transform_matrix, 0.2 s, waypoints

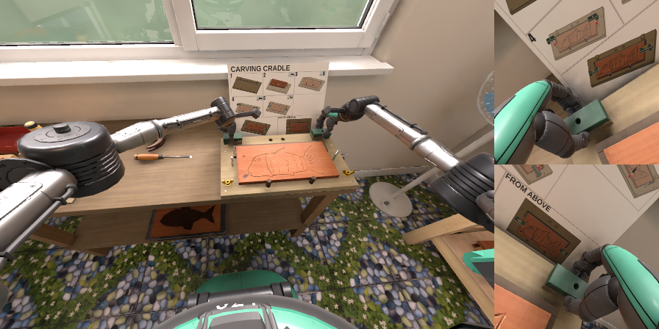R 666 -405 32, 0 0 -100, 100 0 0, 29, tips 15 26 124, 24 69 125, 6 70 125, -10 40 60, -21 40 54. L 671 -5 31, 0 -1 -100, -100 1 0, 29, tips 15 -25 124, 24 -69 125, 7 -69 124, -10 -40 61, -21 -40 55. Base. Head -6 44. Camera 141 -9 511, 61 -8 -79, -10 -99 1
right matrix: -0.002 1.000 0.000 0.666 1.000 0.002 0.002 -0.405 0.002 0.000 -1.000 0.032; gripper: 0.029; thumb: 0.015 0.026 0.124; index: 0.024 0.069 0.125; middle: 0.006 0.070 0.125; ring: -0.010 0.040 0.060; little: -0.021 0.040 0.054
left matrix: -0.005 -1.000 0.001 0.671 -1.000 0.005 -0.006 -0.005 0.006 -0.001 -1.000 0.031; gripper: 0.029; thumb: 0.015 -0.025 0.124; index: 0.024 -0.069 0.125; middle: 0.007 -0.069 0.124; ring: -0.010 -0.040 0.061; little: -0.021 -0.040 0.055
base: 0.000 0.000 0.000
head: -0.106 0.767

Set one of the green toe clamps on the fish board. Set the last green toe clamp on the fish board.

right matrix: -0.002 1.000 0.000 0.666 1.000 0.002 0.001 -0.405 0.001 0.000 -1.000 0.032; gripper: 0.014; thumb: 0.017 0.044 0.119; index: 0.023 0.060 0.123; middle: 0.006 0.060 0.122; ring: -0.010 0.040 0.059; little: -0.021 0.040 0.053
left gripper: 0.014; thumb: 0.017 -0.043 0.120; index: 0.023 -0.058 0.122; middle: 0.006 -0.061 0.122; ring: -0.010 -0.040 0.059; little: -0.021 -0.040 0.054
